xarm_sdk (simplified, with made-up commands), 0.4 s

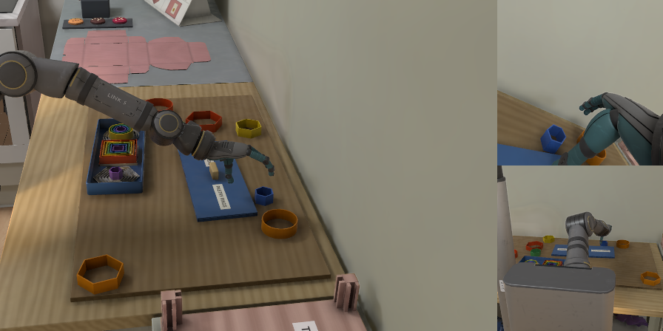R 756 -50 946, 49 4 -87, 82 -37 45, 81, tips 13 -13 102, 18 86 105, 4 86 105. Base. Camera 523 -1226 1661, 16 85 -50, 98 -17 3
arm.set_servo_cartesian([756.4, -50.1, 946.0, 152.9, -12.1, 72.0])
arm.set_gripper_position(850)
arm.move_thumb(12.9, -13.3, 101.6)
arm.move_index(17.7, 85.6, 104.8)
arm.move_middle(3.7, 86.5, 105.1)
base.move(0.0, 0.0, 0.0)

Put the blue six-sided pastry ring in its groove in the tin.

arm.set_servo_cartesian([756.6, -55.1, 944.6, 160.2, -24.8, 56.6])
arm.set_gripper_position(628)
arm.move_thumb(12.9, -0.8, 104.4)
arm.move_index(17.7, 72.0, 105.3)
arm.move_middle(3.7, 71.1, 105.0)
